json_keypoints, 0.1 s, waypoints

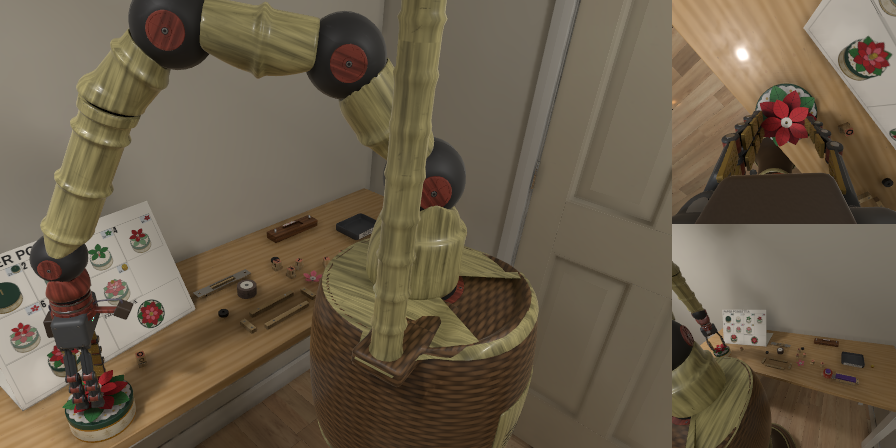R 476 377 898, 0 0 -100, 73 -68 0, 67. Camera -257 674 1612, 50 -73 -47, -81 -58 4
{"arm": {"points": [476.4, 377.3, 1017.7, 444.1, 406.6, 897.7, 508.1, 347.1, 897.7]}}

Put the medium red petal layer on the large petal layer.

{"arm": {"points": [476.2, 377.3, 1011.5, 447.3, 403.4, 891.5, 504.4, 350.4, 891.5]}}
